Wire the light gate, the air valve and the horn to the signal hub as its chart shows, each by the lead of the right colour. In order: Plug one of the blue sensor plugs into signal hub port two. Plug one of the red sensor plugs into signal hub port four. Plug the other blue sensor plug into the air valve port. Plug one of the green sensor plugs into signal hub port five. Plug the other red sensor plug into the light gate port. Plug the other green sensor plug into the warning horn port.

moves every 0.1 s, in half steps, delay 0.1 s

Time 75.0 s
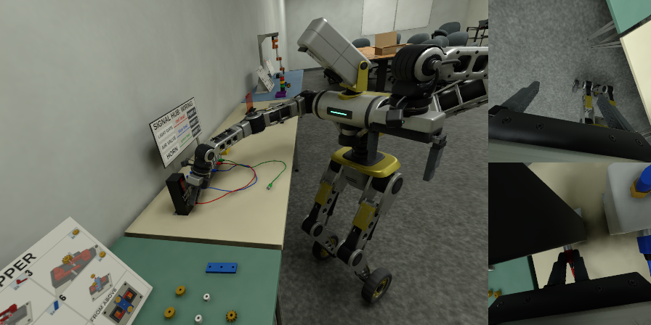C528 R426641440460590481521530593014e498586503 L575577365500600500447500585110e644536382

R502500500500500500511
R500500500
hold
hold
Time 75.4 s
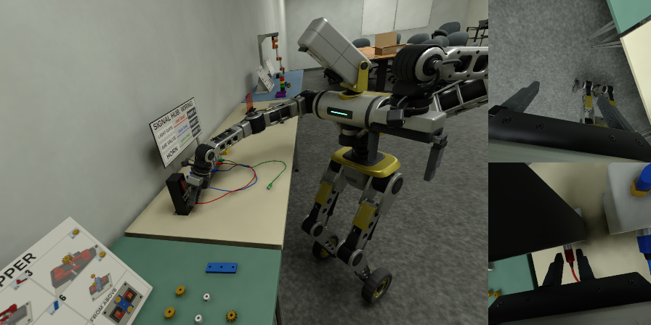C528 R426641440460590481521530593025e498586503 L576577365500600500447500585110e645536382

hold
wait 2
R506484502
R516468507502496498500
R535456516504484498500
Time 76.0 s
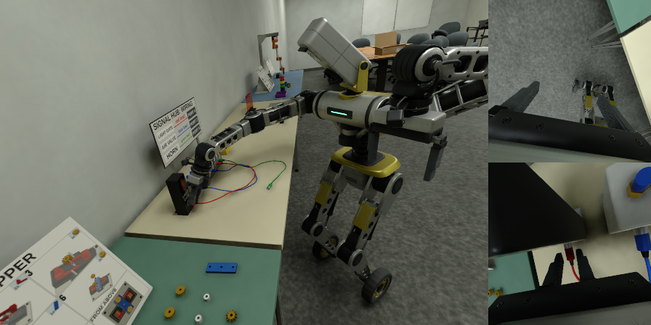C528 R428637441461590481520529594025e497585506 L575577365500600500447500585110e645536382

R559452524506472498507
R578462533508462498500e476480597
R596478540510456499500e484482599
R609492545512452499500e492490596
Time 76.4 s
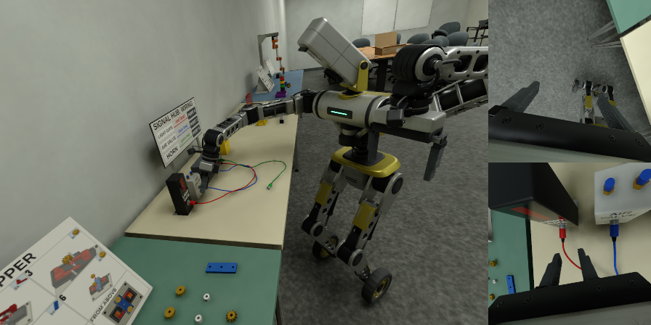C528 R444629447466591476495523597032e492580527 L575577365500600500447500585110e645536382

R619500547512448501500e499496590
R623504550512444501500e503494580
R623506552512444501500
R623504550512446503500
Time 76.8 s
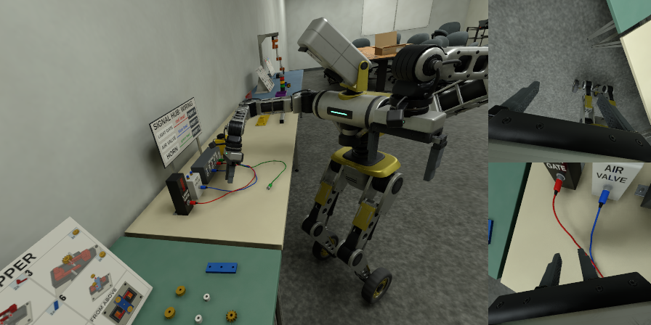C528 R471629458475593472456515589032e492579545 L575577365500600500447500585110e645536382

R623504550512444505500
R621506549512444507500
R617510545510448507500e510496539
R600522536508454506500e509500525
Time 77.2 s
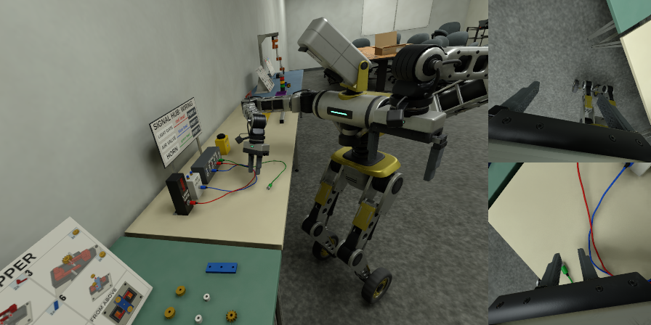C528 R497630469481594471424505565032e495579556 L575577365500600500447500585110e645535382

R573536522506462504500
R544542509504472502500
R516538497502484502500
R502526494502494500500
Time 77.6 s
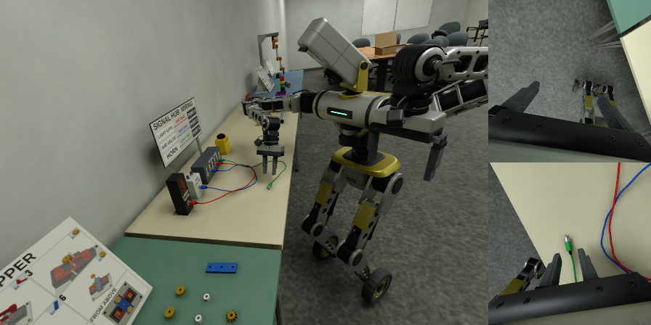C528 R508637472484594470412501548032e495581558 L575577365500600500447500585110e645536382

R500510496
R500502498
hold
hold
R498506498
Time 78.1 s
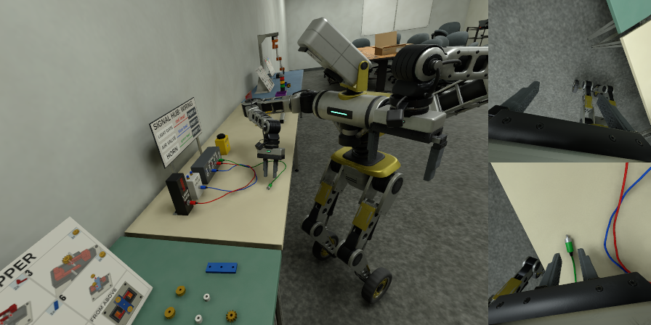C528 R508639471485594470411500547032e495583556 L575577365500600500447500585110e645536382

R498516496
R496528492500498502500
R495536490
R495534490
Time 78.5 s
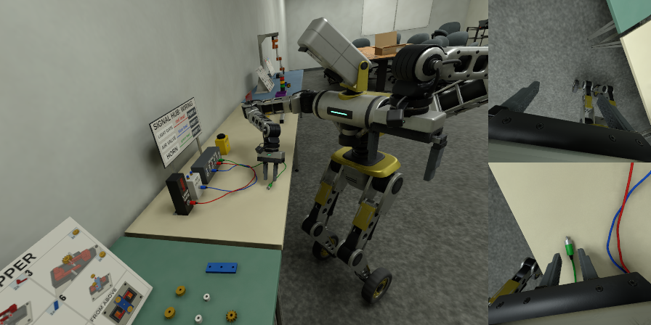C528 R507645469484594470411500546032e495586555 L575577365500600500447500585110e645536382

R496528492
R498518494
R498512496
hold
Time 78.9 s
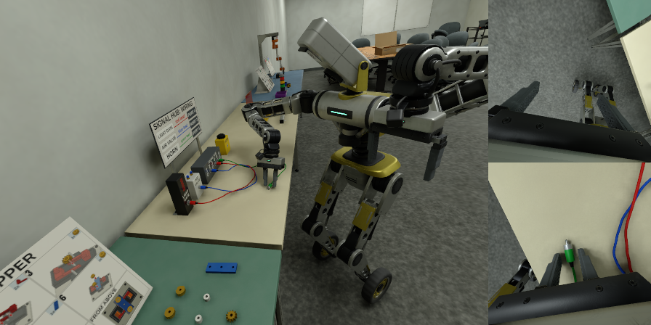C528 R506649468484594470411500546032e495588553 L575577365500600500447500585110e645536382

hold
R500500500500500500468
hold
hold
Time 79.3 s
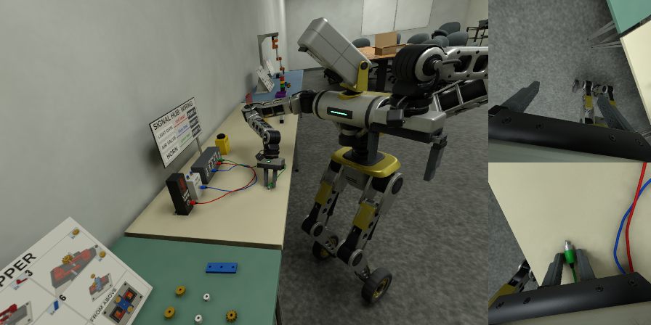C528 R506650468484594470411500546015e495588553 L575577365500600500447500585110e645536382

hold
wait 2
R500482500498502500500
R500462502498504500500
R498440506498512498500e500468506
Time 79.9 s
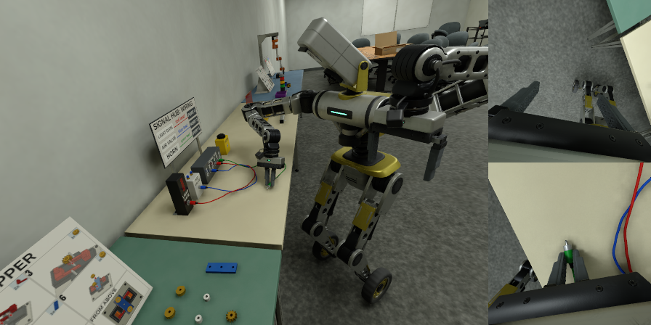C528 R506647468484594469412500547014e495588553 L575577365500600500447500585110e645536382

R493422518498522494500e503460518
R487420549496530492500e517462553
R479434581496536494500
R472462604494538494500
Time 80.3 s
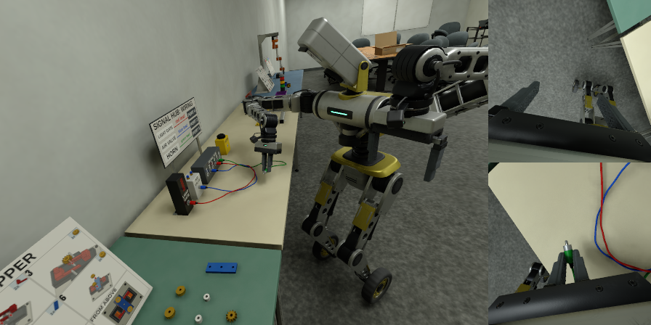C528 R503630478481594470424505565014e498579565 L575577365500600500447500585110e645536382

R467488616494538494500
R467500620494538494500
R469502620494538494500
R467504620494538494500
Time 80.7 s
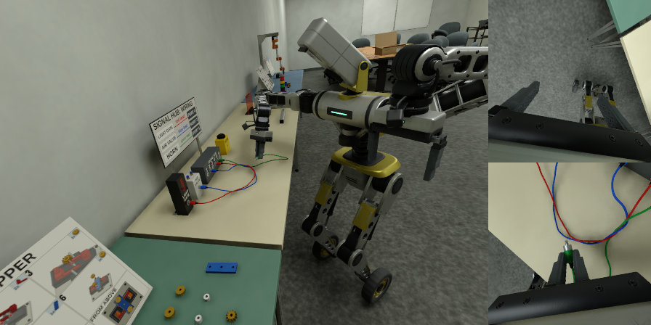C528 R497628501478593471443512582014e513579586 L575577365500600500447500585110e644536382

R467504620494538496500
R467502620494538498500e617500561
R467502622492538498500e612502543
R467502620492538498500e602504530
